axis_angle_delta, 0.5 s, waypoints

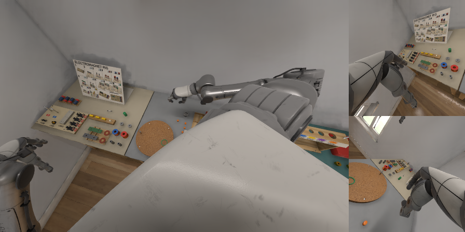R 416 -361 241, 30 11 -95, 64 72 28, 22, tips 15 22 123, 18 73 123, 7 47 80, -11 44 71. L 497 233 393, 0 0 -100, -100 0 0, 104, tips 9 10 133, 25 -112 135, 6 -113 135, -11 -113 131. Base. Head -44 60. Camera 100 -48 840, 36 -35 -87, -69 -72 0

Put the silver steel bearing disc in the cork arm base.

right position: -14.5 -8.5 -9.4; rotation: -0.11 -0.15 0.98 29.5; gripper: 1.8; thumb: 0.1 0.5 -0.1; index: 0.0 0.2 0.0; middle: 0.0 0.0 0.0; ring: 0.0 0.0 0.1
left position: 0.1 0.0 0.0
base: 0.0 0.0 0.0
head: 0.1 0.0
